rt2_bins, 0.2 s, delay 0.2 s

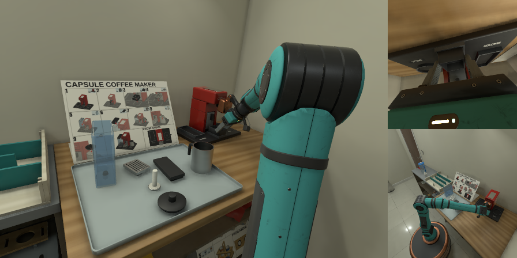R 593 -531 921, 62 0 -79, 1 100 0, 57. Camera 28 239 1250, 66 -67 -34, -68 -73 9

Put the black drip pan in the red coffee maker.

0 128 128 125 128 128 128 145
